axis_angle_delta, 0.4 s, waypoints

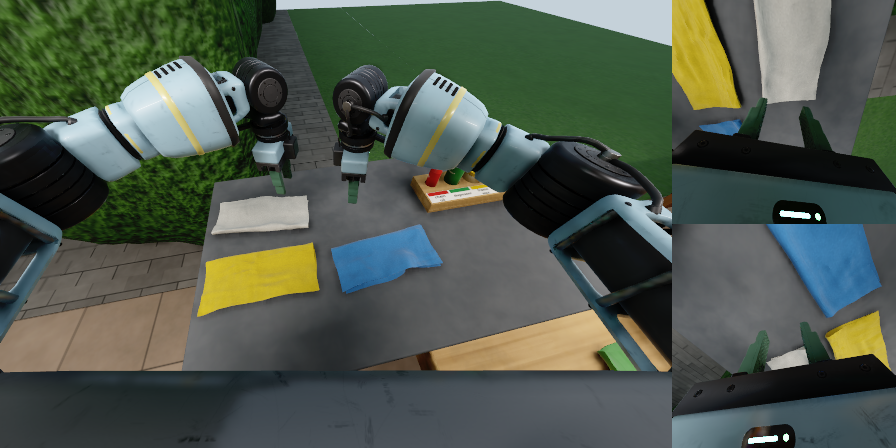R 578 -42 930, 0 -1 -100, -99 14 0, 45. L 605 125 934, 1 -1 -100, 99 -14 1, 46. Base. Head 0 52. Camera 192 0 1296, 61 0 -79, 0 -100 0

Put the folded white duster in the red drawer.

right position: 0.0 0.0 0.0; rotation: 0.72 -0.69 -0.03 0.1
left position: 0.0 0.0 0.0; rotation: 0.97 0.24 -0.02 0.1
base: -1.1 0.9 9.1
